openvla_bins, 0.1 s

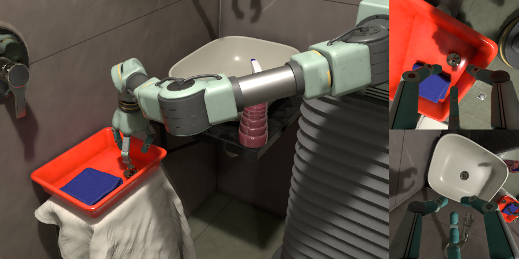R 159 -527 1403, 1 84 54, -61 43 -66, 30, tips 0 -23 147, 20 12 147, -20 12 147. L -172 58 1208, -8 78 62, 93 -17 33, 54, tips 0 35 146, 30 -18 147, -30 -17 146. Camera 1482, -1 -84 -54

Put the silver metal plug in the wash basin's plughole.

128 128 128 128 128 128 55 128 128 128 128 128 128 128 128 128 128 130 130 128 128 128 93 128 126 128 125 129 129 130 129 128
